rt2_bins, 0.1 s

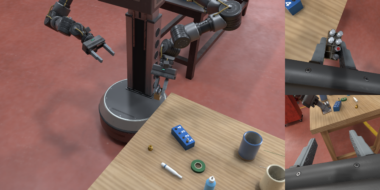R 472 106 172, 23 93 -29, 97 -23 1, 70. L 514 419 108, 61 7 -79, 10 -100 -1, 27. Camera 1478 837 1057, -65 -34 -68, -48 88 1

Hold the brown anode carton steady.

0 130 143 118 135 126 124 93 129 115 129 129 128 115 204
